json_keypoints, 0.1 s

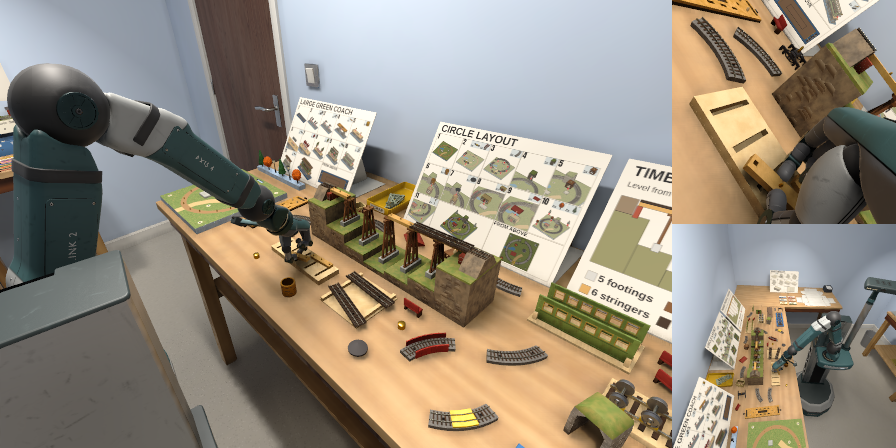R 245 -454 25, -5 -2 -100, 43 -90 0, 5, tips 17 27 107, 19 52 109, 7 43 67. Base. Camera -461 -151 562, 74 -44 -51, -54 -84 -7
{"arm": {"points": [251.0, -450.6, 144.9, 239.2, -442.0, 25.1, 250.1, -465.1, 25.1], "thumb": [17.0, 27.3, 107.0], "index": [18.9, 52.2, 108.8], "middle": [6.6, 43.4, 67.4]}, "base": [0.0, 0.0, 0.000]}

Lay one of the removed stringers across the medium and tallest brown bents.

{"arm": {"points": [245.2, -461.7, 166.0, 234.7, -455.5, 46.2, 242.9, -473.7, 46.2], "thumb": [17.0, 29.8, 104.9], "index": [19.9, 45.3, 104.6], "middle": [6.6, 43.4, 64.8]}}
